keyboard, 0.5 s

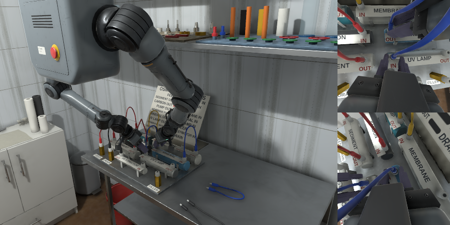R -77 674 1305, -36 76 54, 84 1 55, 30. L -153 664 1241, 48 82 31, 55 0 -84, 30. Base. Camera 1615, -1 35 94, 100 3 0

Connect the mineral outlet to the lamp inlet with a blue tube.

R> d7 r17 s12 L> a11 r17 s6
